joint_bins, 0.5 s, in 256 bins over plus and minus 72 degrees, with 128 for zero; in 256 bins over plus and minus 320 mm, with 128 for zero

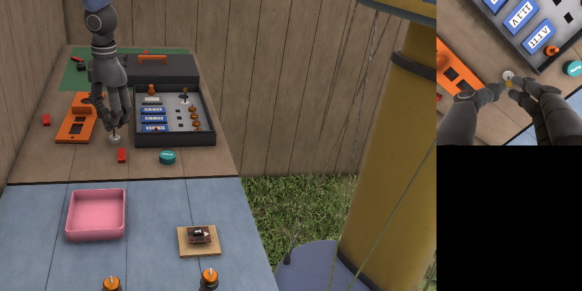R joints 81 46 -113 93 -60 -6 25, 731 -351 867, -2 2 -100, -35 94 3, 6, tips 0 -17 177, 15 14 179, -15 9 178. Torso joints 915. Base. Camera 1038 614 1412, -48 -71 -52, -85 52 7

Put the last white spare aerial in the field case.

129 129 128 129 127 128 129 0 128 131 127 128 126 127 128 127 127 128 128 128 128
